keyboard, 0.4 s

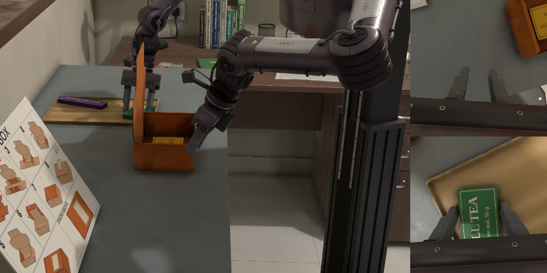R -193 718 1889, -12 94 -32, -93 0 36, 64. L -10 609 1385, -40 90 16, 38 0 93, 30. Base. Camera 739, 1 39 92, 100 -2 0

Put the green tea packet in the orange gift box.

R> x6
